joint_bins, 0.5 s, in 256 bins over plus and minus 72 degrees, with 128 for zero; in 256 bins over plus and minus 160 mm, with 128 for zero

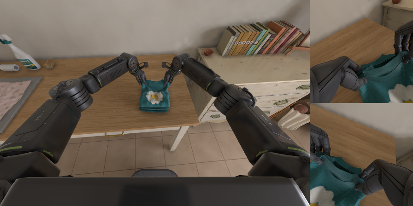R joints 67 16 -67 54 66 -66 43, 647 -63 886, -33 33 -88, 94 -1 -35, 3, tips 12 27 105, 18 43 106, 5 42 106, -11 39 102, -23 40 92. L joints 72 17 -78 53 75 -61 43, 648 60 887, -34 -32 -89, -94 1 35, 0, tips 13 -34 103, 17 -48 106, 2 -47 105, -11 -41 102, -23 -42 92. Torso joints 742. Base. Head 0 54. Camera 128 0 1402, 58 0 -82, 0 -100 0

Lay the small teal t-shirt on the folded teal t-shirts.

125 134 127 141 126 126 136 0 128 128 128 128 128 128 128 128 128 128 128 128 128 128 128 128 135 124 142 126 128 137 2 128 128 128 128 128 128 128 128 128 128 128 128 128 128 128 128 140 128 128 128 128
